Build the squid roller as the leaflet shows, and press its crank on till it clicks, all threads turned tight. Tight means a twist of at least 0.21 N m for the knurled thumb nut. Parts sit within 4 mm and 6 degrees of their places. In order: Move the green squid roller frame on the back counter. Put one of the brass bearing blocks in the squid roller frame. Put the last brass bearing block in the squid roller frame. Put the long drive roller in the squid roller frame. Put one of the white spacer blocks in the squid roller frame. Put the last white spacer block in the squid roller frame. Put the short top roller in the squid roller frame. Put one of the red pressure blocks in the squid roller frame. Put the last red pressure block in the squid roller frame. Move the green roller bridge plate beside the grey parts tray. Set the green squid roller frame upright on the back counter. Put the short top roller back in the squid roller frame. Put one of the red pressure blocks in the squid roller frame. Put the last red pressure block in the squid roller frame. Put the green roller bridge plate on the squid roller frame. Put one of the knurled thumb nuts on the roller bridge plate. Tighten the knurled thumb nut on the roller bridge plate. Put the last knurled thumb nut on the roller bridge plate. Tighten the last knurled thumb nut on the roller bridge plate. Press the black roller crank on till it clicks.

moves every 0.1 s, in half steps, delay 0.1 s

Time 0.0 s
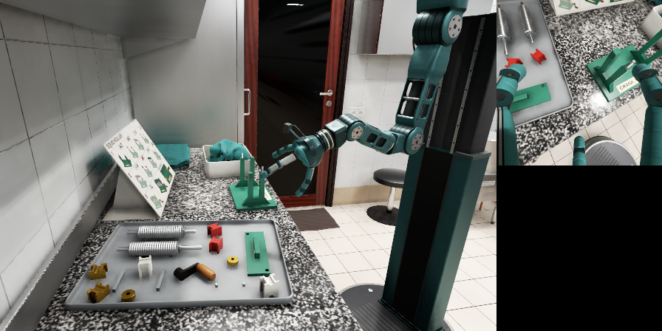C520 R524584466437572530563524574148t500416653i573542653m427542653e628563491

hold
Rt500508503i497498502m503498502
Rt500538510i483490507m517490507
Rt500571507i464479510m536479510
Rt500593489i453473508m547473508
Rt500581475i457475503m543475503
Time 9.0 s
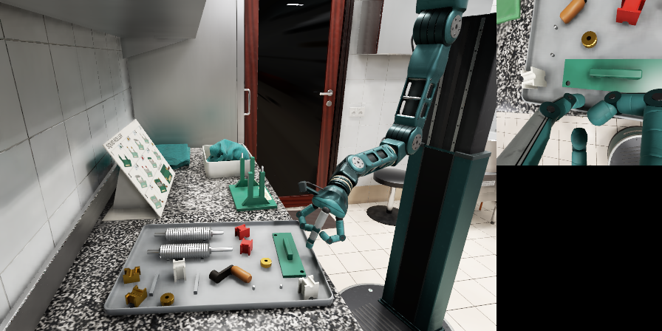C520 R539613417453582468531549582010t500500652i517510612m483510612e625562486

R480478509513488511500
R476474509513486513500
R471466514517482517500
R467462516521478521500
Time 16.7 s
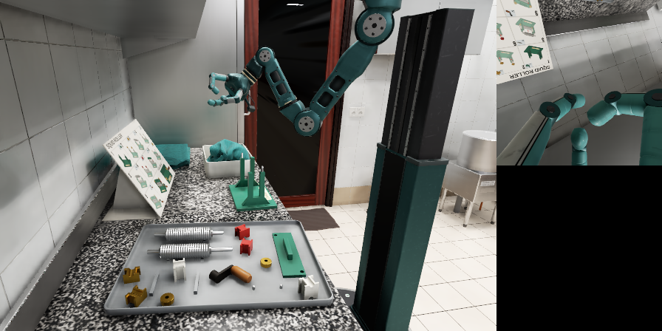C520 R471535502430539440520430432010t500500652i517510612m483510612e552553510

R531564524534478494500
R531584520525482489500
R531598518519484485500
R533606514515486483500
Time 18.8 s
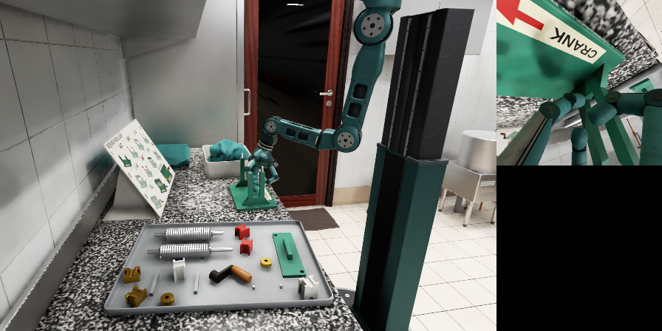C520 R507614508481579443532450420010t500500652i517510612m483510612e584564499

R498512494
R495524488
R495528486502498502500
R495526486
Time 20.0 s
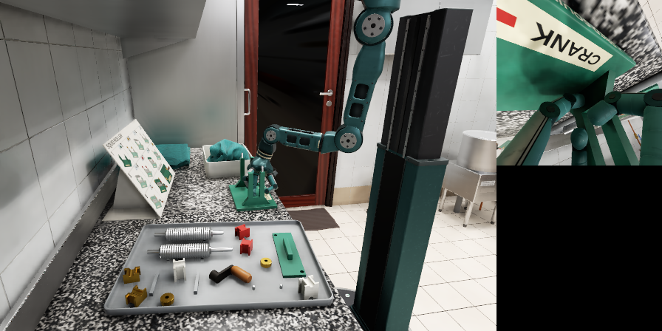C520 R506621503480579442532450420009t500500652i517510612m485509610e585564498

R510502461m497502504
R510502459
R510500457
R512500453m496503505
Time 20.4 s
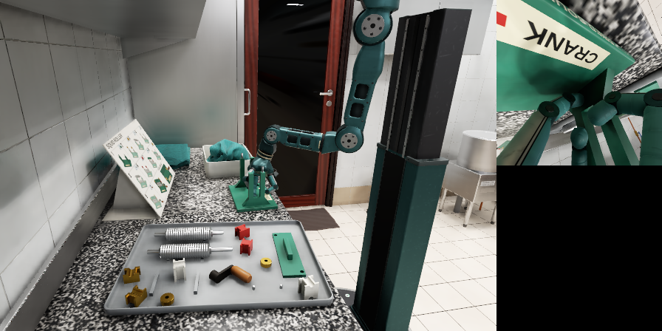C520 R506621501479578441531448420009t500498653i517510612m486508610e586564498

R511500451t500503499
R511502451t500504498
R511502449t500506498m494503506
R511502449m492505507
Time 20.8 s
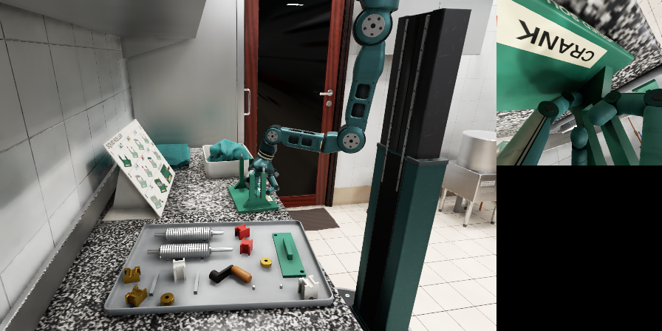C520 R506620498479578441530448420009t500496654i517510612m487508610e587564497

R511502447t500507497m491505507
R511502447t500508496m491505508
R511502447t500509495m492505507
R511502447m491505508
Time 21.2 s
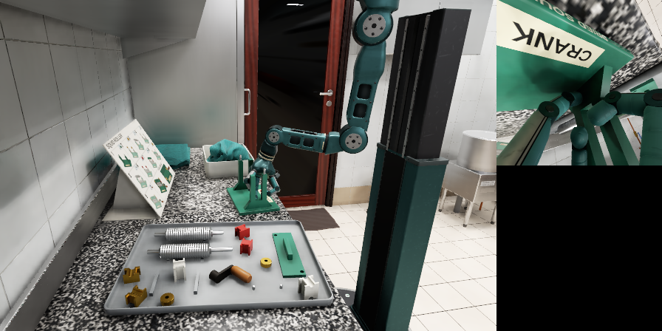C520 R507620495479579442531449420010t500496655i517510612m486508610e589564496

R511500447t500510495
R511500447t500511494m490506508
R511500447m490506508
R511500447t500512493m489506508
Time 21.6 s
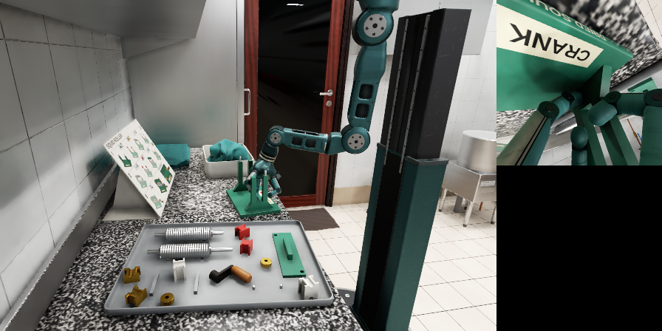C520 R507620492479579442531449420010t500496655i517510612m486508611e590564496

R511500449t500513493m489507508
R511498451t500513492m488507509
R510498457t500514492
hold
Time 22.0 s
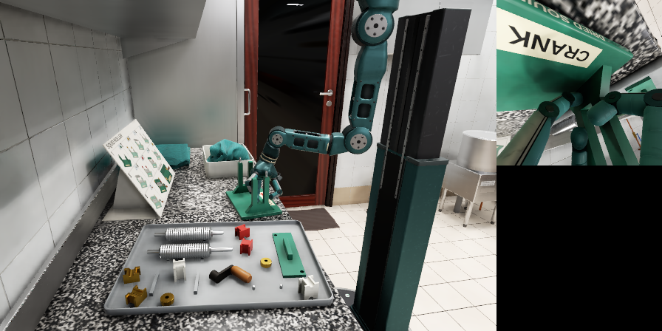C520 R508620488479579442531449420011t500497654i517510612m484509612e591564495

Rt500513492
R506500470t500513492
Rt500513492
hold
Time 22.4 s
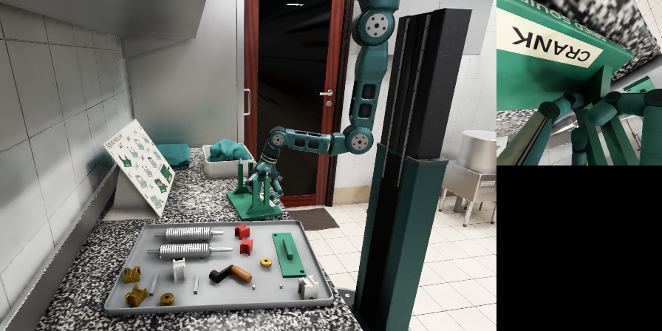C520 R509620487479579442531449420011t500500653i517510612m481511614e592564495

Rm493504505
hold
hold
R504496494t500509494m495503503
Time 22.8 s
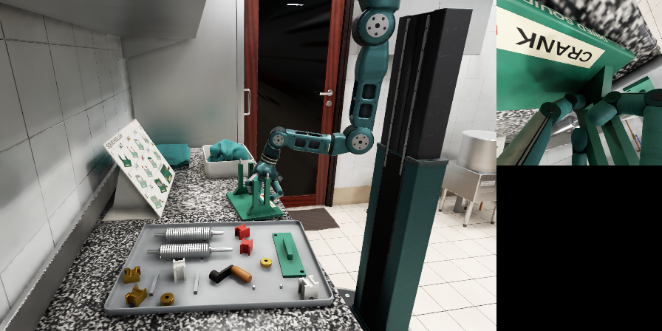C520 R509620486480579442532450420014t500502652i517510612m479512616e592564495

R500494506m496502502
R497492516t500506496m499501501
R495488522t500504497m505497496
R495476522t500495503m508496495
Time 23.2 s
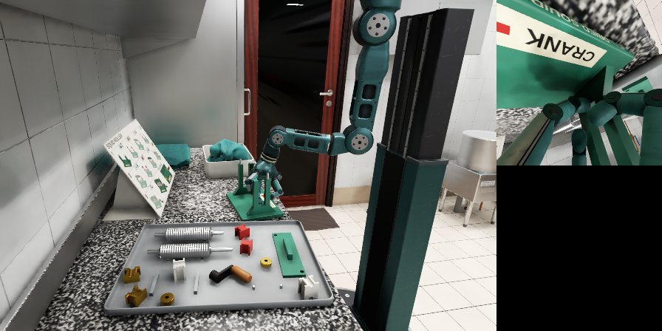C520 R509619487481579442533450420022t500510647i517510612m475515618e591564495

R495466518t500491506m506497495
R497458510t500491506m504498497
R498456504
R500472500
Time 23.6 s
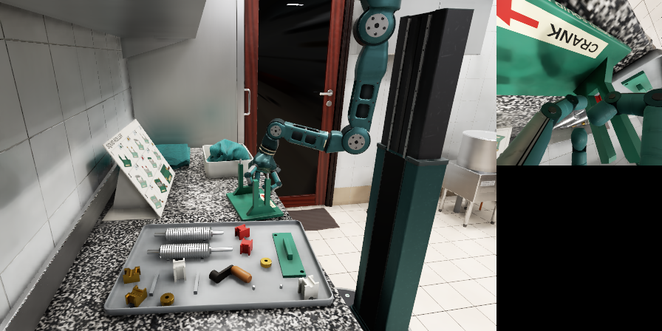C520 R508612491481580443533450420012t500502651i517510612m482511613e589564496

hold
R500498500t500499500
hold
R498498500
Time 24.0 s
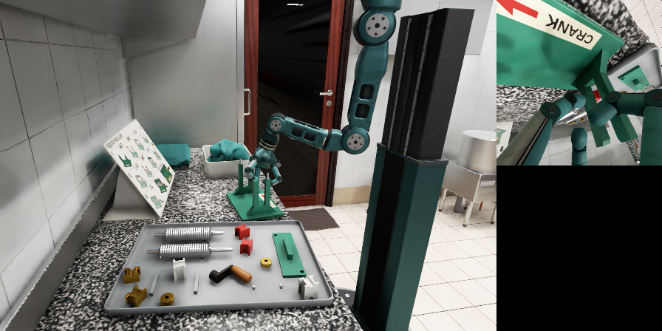C520 R508609491481580443533450420011t500501652i517510612m482510613e588564496

R494486500506498502500
R490472501510496503500
R486462503512496505500
R484456503514494505500
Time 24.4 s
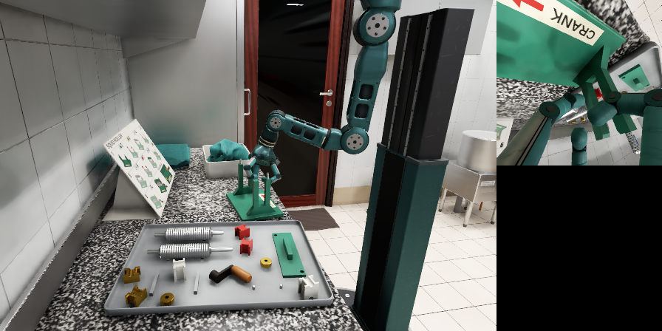C520 R507606492481582446535454418010t500500652i517510612m482510613e587564496

R482448501518494505500
R482438499518496509500
R482426497519498511500
R484416493521500513500
